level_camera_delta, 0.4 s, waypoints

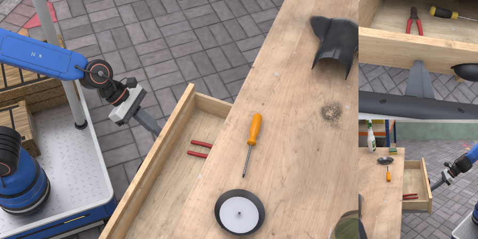R -79 1144 791, 67 69 -30, -42 1 -91, 0. Camera 1191, -2 80 59, 100 2 0

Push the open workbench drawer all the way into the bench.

R654503430489500476501
